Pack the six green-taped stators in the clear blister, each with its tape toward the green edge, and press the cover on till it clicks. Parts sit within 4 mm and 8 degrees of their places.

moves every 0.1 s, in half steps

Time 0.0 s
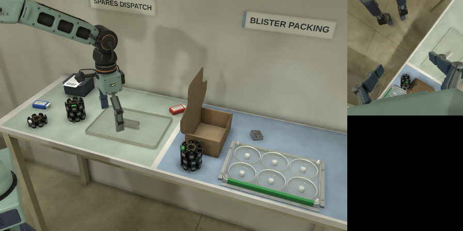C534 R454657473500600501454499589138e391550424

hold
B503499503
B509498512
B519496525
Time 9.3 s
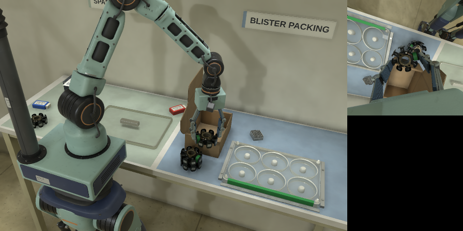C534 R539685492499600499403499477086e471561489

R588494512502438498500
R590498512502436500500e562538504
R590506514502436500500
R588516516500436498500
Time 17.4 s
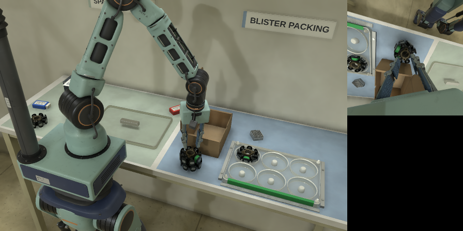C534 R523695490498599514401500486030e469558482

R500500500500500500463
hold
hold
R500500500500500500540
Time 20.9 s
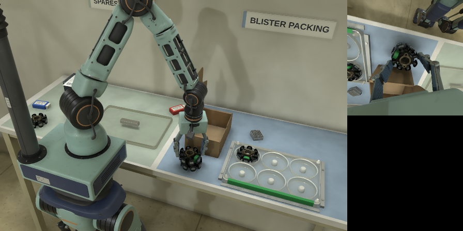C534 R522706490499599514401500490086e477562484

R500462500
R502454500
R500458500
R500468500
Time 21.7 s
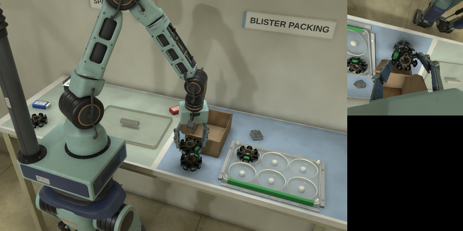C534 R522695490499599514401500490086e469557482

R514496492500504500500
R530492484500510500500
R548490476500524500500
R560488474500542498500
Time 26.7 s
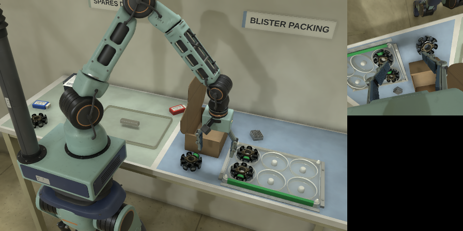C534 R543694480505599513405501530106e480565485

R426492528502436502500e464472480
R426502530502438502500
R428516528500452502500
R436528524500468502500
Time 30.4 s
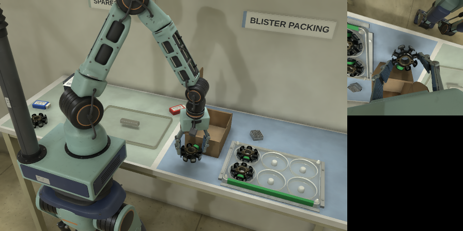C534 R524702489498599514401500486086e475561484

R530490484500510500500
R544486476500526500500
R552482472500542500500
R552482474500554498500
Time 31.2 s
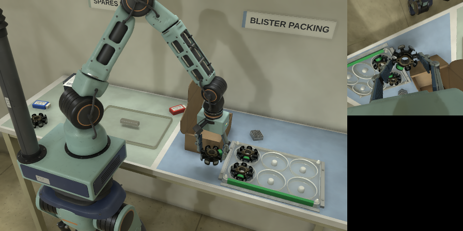C534 R543697480507599512416500554086e479564486

R544486480500562498500
R542486482498562498500
R542486482498562500500
R544486482500562500500
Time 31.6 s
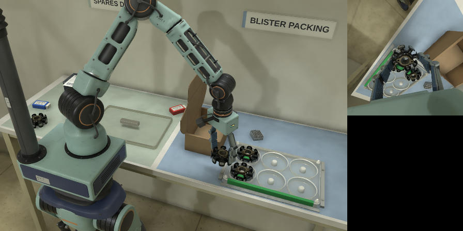C534 R552694476511599507449500586086e481568493

R546488482500562498500
R546488482500564498500
R544488484498564498500e516536540
R544488486498562498500e518540540
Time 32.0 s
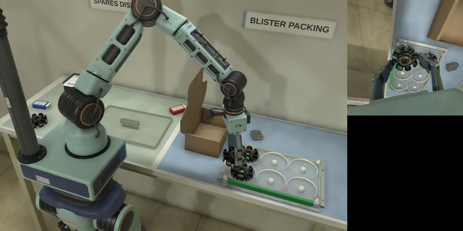C534 R562692472513599500494500600086e484574500

R544488488500562498500
R544490486500562498500
R546492486500562498500
R546494488500562498500
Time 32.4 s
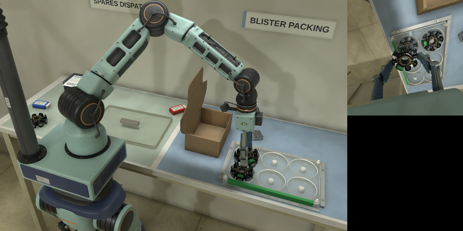C534 R572690470512599495540500592086e490584506

R546496488498562498500
R546500490498564498500
R548504492500564498500e540562506
R554510488500562498500
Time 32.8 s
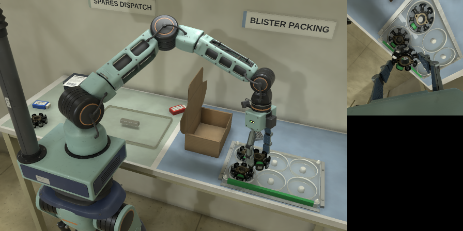C534 R583690468508599489578501563086e498596508

R558518486500556498500
R556530486500540498500
R552540488500522498500
R536540492500510498500
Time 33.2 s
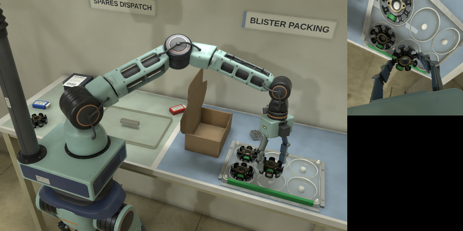C534 R594698465504599487591501541086e509610502

R518532496
R506514498
hold
hold
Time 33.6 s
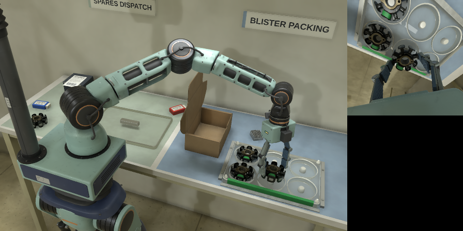C534 R596701465505599487592500540086e511613500

hold
R502508506
R506520508
R506528506
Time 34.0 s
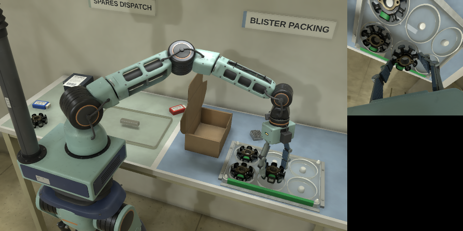C534 R597704466505599487592500540086e511615500

R502530502
R500528500
R498524500
R500522500e502514502
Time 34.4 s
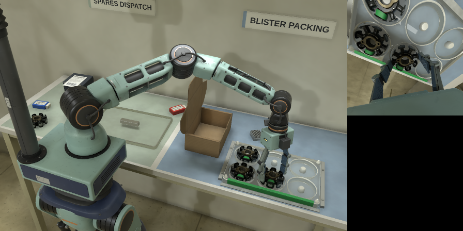C534 R597711466505599487592500540086e512618500

R498520500e502516504
R500510500
hold
R500500502
hold
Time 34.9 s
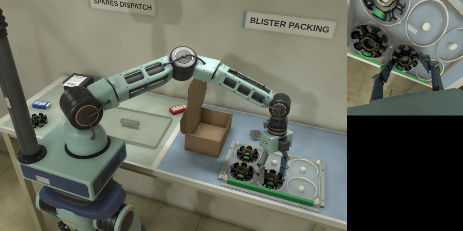C534 R597713466506599487592500540086e513620500

R500502500500500500513
hold
hold
hold
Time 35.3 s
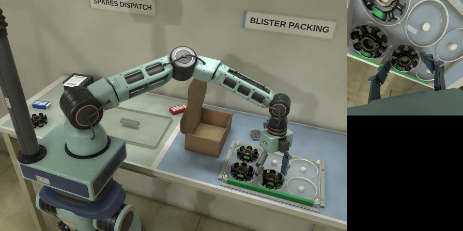C534 R597713466506599487592500540099e513620500

R498498500
R490484498
R480468496502498500500
R464452494504496502500
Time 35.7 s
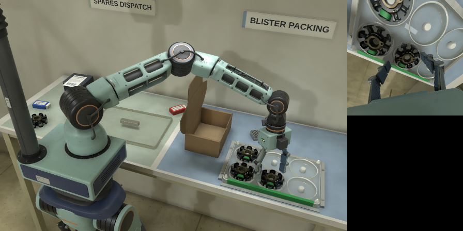C534 R594708465506599488591500541099e511616501

R446442490504494504507
R430434492506492504500
R420428490506488504500e452420518
R414426490506482506500e446422514
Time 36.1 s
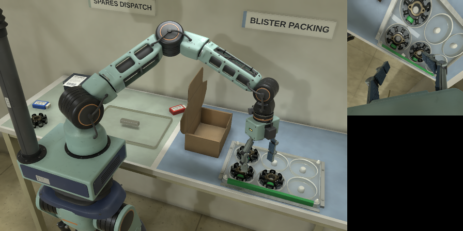C534 R578694463505600493588499548106e502600505

R414430494506478506500
R414430498506474506500
R412430500506472508500
R410432502506470508500
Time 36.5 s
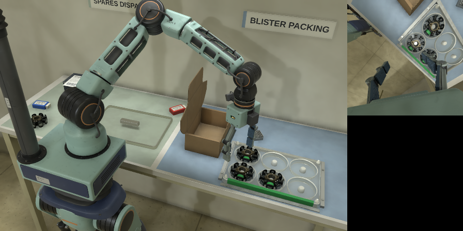C534 R559679462503600498576499565106e488582505

R408432504504468508500e424430492
R406434512502466506500e414434494
R410436518500468504500e402436488
R408436524498468504500e390438480
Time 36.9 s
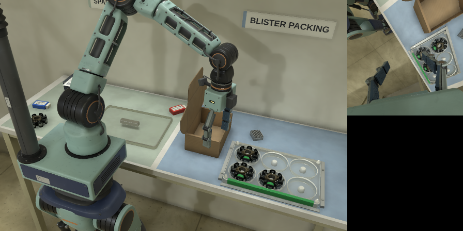C534 R542666465501600500560499580106e468566502

R410442532498468504500e388448476
R414448542500468502500e390466490
R418454550500468502500e398488514
R424460564498468502500e400500522
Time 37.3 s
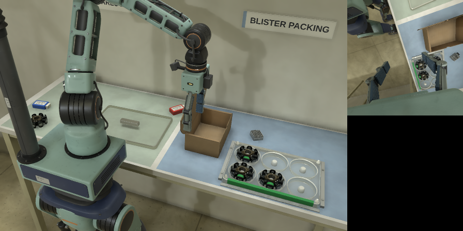C534 R521654474501600500537499593106e443558500

R426466576498468502500
R430476584500468502500e406506504
R434484588500468504500
R436492592500468504500
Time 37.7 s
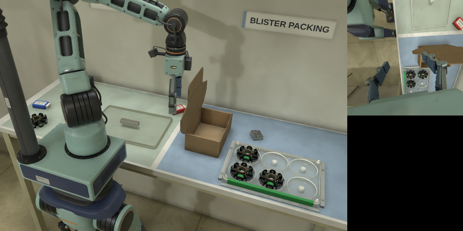C534 R507650490500600500516500599106e422560503

R438498594500468502500
R438504596500466500500
R440508594500468500500
R438512594502468502500
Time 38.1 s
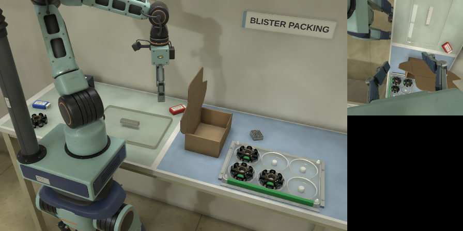C534 R491651513500600499489501599106e407564504

R436516592502468502500
R434520586502468500500
R428524584502468500500
R424526578502468502500
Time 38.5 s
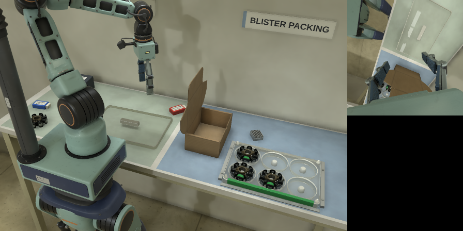C534 R476656531500600499465501594106e397567501

R422526572502468502500
R418526568502468500500e462516486
R414528566502466500500e460516486
R410532562502466502500e466514484
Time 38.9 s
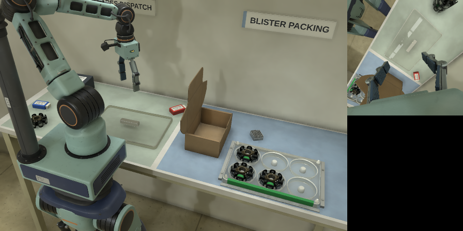C534 R457662546501600499443501582106e388571498

R412532554502470502500
R408530550500472502500
R404530550500472500500
R406532548502476500500e466522490
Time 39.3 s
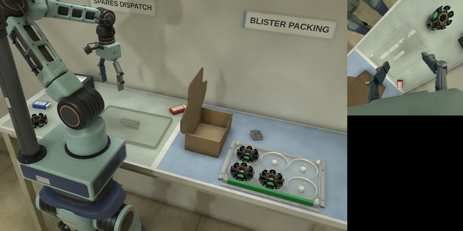C534 R439668555501600499428501570106e381574495

R406532544502482502500e466526492
R404534542502486502500e468528494
R402536540502490502500e468528494
R402536538e468532496
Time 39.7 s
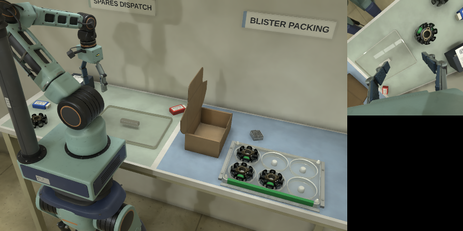C534 R415677565501600499421501561106e373581494

R404536536e468536498
R412536530e472534500
R424534524500498500500e476530500
R444528518e484522502
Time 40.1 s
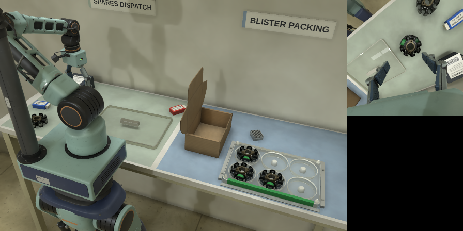C534 R397684571501600499420502560106e367588494

R464522512502500502500e490516502
R484512506
hold
hold
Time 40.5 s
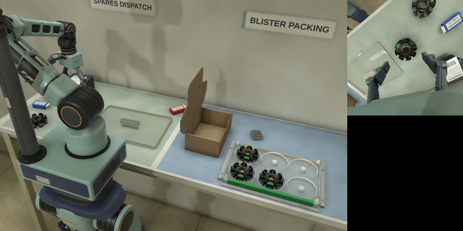C534 R394686572500600500420500560106e365591494

hold
R490508494500498500500
R482516490
R478528488500498500500
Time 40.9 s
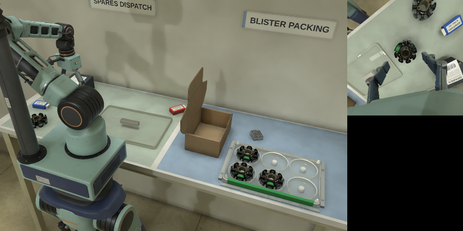C534 R392688571500600500420500560106e365591493

R482534490500498500500
R488536494500498500500
R496532498500498500500
R500528500e492518508
